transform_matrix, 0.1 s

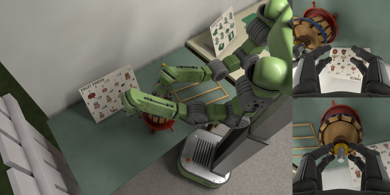R 463 101 238, 12 -12 -99, 71 71 0, 37, tips 19 -26 146, 18 26 146, -18 26 146, -18 -26 146. L 559 266 270, 12 -30 -94, 63 76 -16, 51, tips 18 33 146, 18 -33 146, -18 -34 146, -18 33 146. Base. Camera 279 755 1220, 22 -51 -83, -92 -40 0
right matrix: -0.695 0.708 0.121 0.463 0.699 0.706 -0.116 0.101 -0.168 0.004 -0.986 0.238; gripper: 0.037; thumb: 0.019 -0.026 0.146; index: 0.018 0.026 0.146; middle: -0.018 0.026 0.146; ring: -0.018 -0.026 0.146
left matrix: -0.767 0.630 0.123 0.559 0.575 0.759 -0.304 0.266 -0.285 -0.163 -0.945 0.270; gripper: 0.051; thumb: 0.018 0.033 0.146; index: 0.018 -0.033 0.146; middle: -0.018 -0.034 0.146; ring: -0.018 0.033 0.146
base: 0.000 0.000 0.000

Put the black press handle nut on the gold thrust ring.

right matrix: -0.689 0.714 0.124 0.465 0.705 0.700 -0.116 0.099 -0.170 0.007 -0.985 0.269; gripper: 0.038; thumb: 0.019 -0.027 0.147; index: 0.018 0.027 0.147; middle: -0.018 0.027 0.147; ring: -0.018 -0.027 0.147
left matrix: -0.767 0.630 0.123 0.559 0.575 0.759 -0.304 0.267 -0.285 -0.162 -0.945 0.270; index: 0.018 -0.034 0.146; ring: -0.018 0.035 0.146
